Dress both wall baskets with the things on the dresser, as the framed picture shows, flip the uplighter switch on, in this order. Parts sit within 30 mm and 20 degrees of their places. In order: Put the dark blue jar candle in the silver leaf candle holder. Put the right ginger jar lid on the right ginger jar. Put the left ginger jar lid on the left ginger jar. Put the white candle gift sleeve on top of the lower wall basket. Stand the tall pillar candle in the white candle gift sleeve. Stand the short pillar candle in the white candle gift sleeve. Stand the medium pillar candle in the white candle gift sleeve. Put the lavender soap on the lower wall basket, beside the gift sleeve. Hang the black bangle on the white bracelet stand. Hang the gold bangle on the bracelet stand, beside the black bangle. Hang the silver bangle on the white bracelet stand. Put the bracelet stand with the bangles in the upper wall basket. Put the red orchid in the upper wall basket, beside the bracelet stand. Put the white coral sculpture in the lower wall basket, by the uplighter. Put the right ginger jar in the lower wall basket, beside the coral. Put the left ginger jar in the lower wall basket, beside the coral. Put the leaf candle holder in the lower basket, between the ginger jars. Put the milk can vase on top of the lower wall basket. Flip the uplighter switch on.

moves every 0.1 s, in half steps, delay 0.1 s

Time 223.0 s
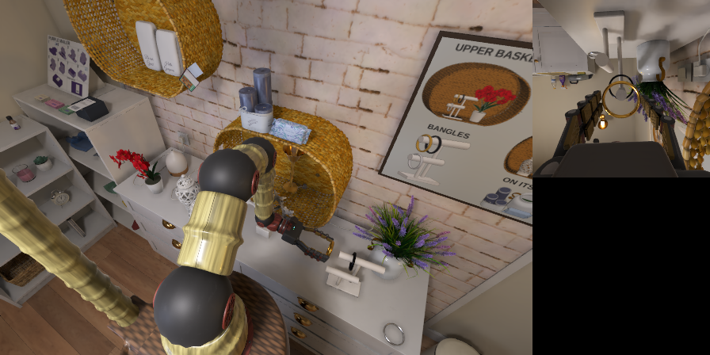C544 R562726378589520460541500591078e495609382

R546504475
R543504478
R536506481
R525508484
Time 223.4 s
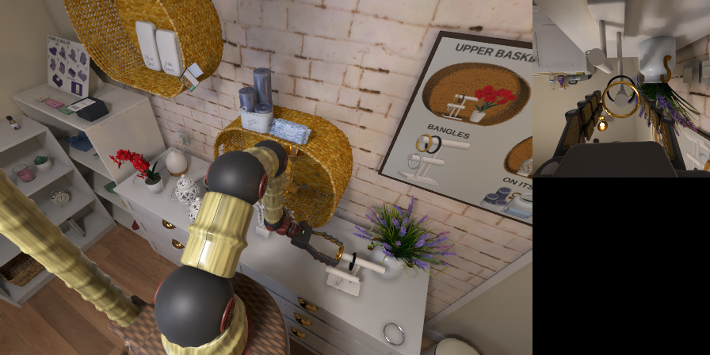C544 R571727374589521459541500591078e502610380

R515510490
R508506494
hold
hold
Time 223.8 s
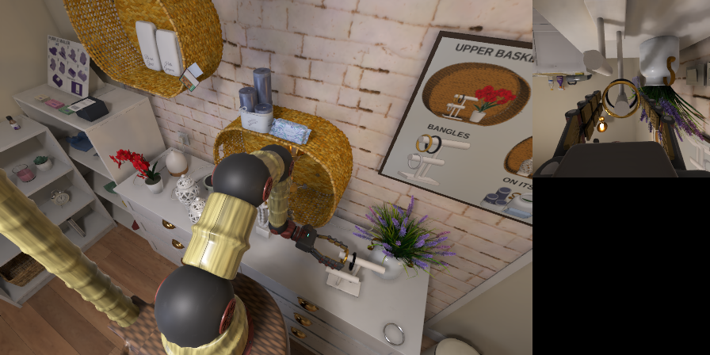C544 R575730372589520459541500591078e505612379

hold
R501498498499500502516
hold
hold
hold
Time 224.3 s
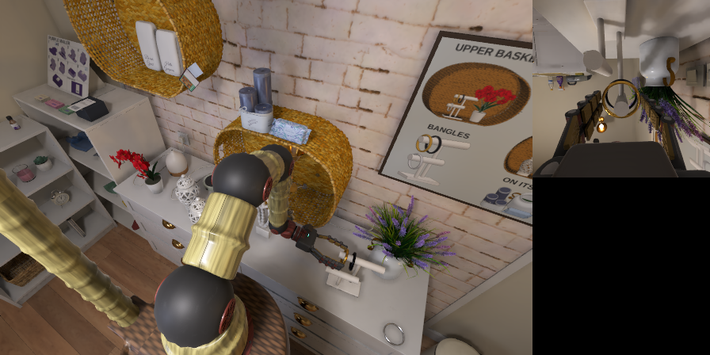C544 R575730372589521459541500591078e506612379

hold
hold
hold
hold
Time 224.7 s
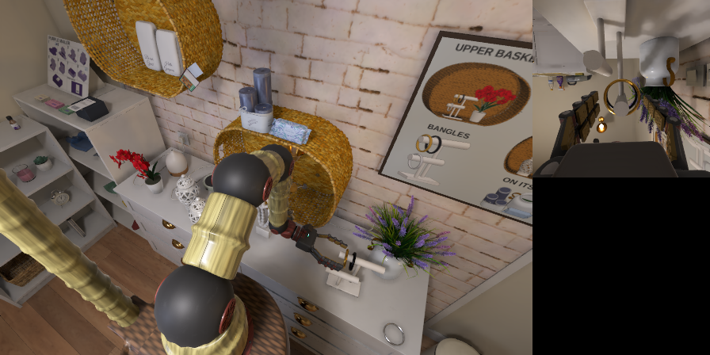C544 R575730372589521459541500591093e506612379

hold
hold
R480490505
R459482514
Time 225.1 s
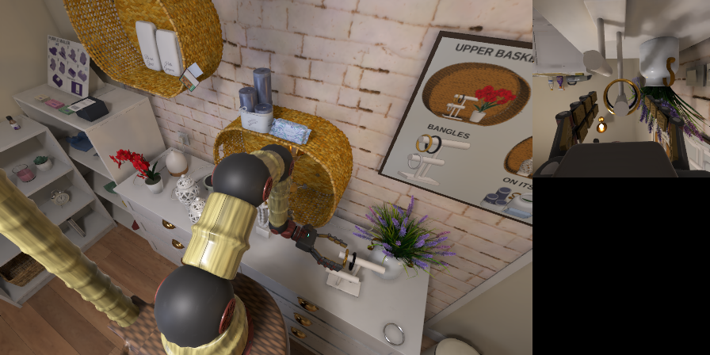C544 R575730372589521459541500591094e506612379

R444472514500502500500
R443468503499504502500
R452460479502512509500
R463454453506520516500
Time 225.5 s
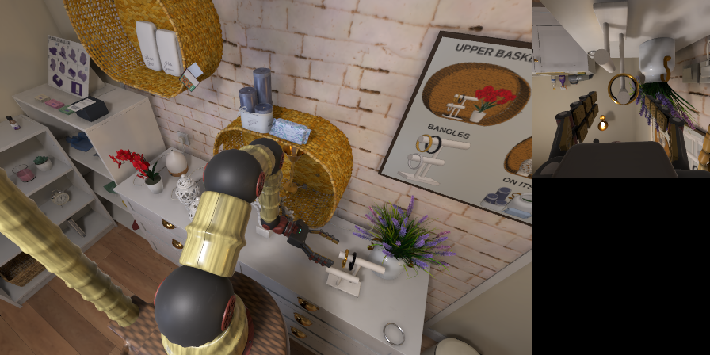C544 R565725375589521459542501591094e498607381

R467446429509526521500
R465442414510532523500
R469444415513534522500
R478454421513536520500
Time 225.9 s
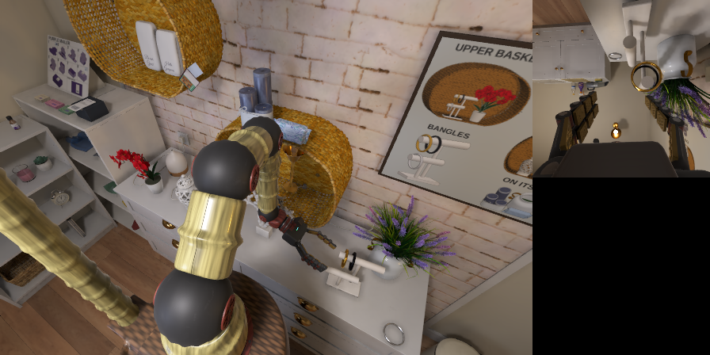C544 R557715363577535447556502583094e498588378

R490470431514536516500
R504484439515538514500
R514496450517538513500
R517504459518538509500
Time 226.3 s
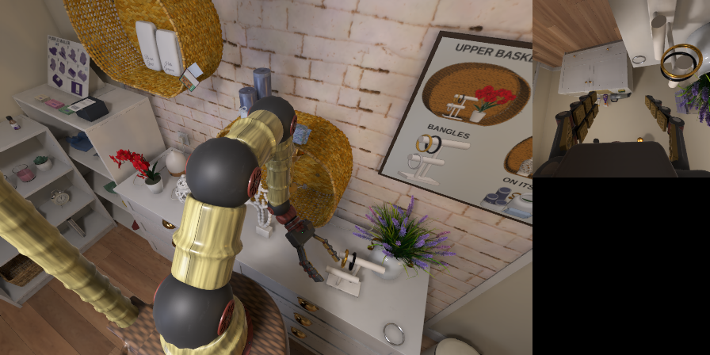C544 R554709349558550435574502567094e505572371

R520510466519536507500
R522514473521534508500
R527518476521534508500
R531522477521536506500
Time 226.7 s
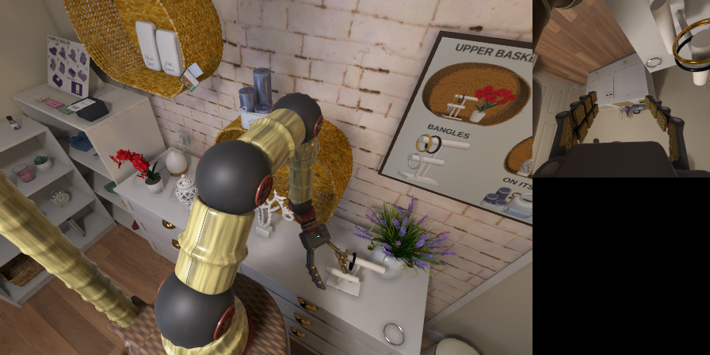C544 R558711342536562430589500546094e517567363

R537530477520536503500
R543534478520534501500
R544538477520534501500
R546536477522534502500
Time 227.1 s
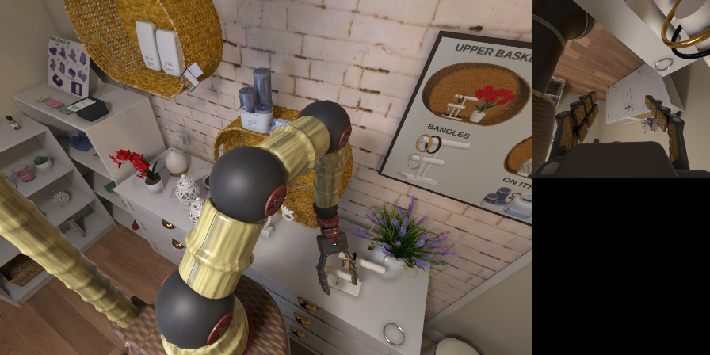C544 R566718338517573433598498522094e530568356

R546538477523534500500
R547538478521534499500
R547540478521534497500
R547540478522534496500
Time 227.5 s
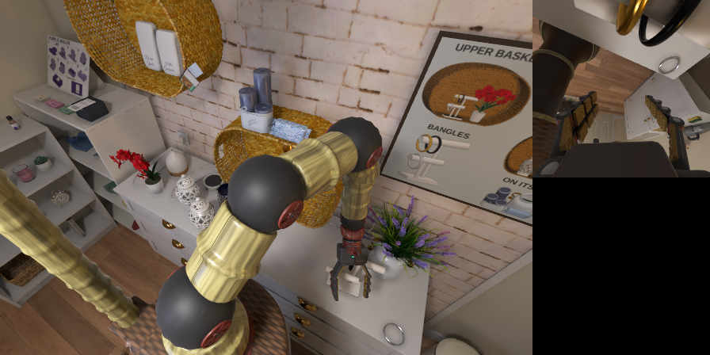C544 R576726334500582443600497496094e543572346

R549540478522532496500
R551540479522532494500
R552544477522534494500
R554544475521534491500
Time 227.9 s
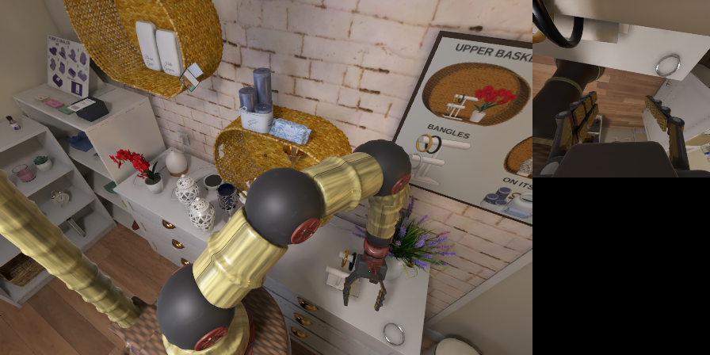C544 R587736330490590457596497472094e554578335

R559546474521532491500
R559546474522532489500
R559548474522532487500
R561548473520532487500
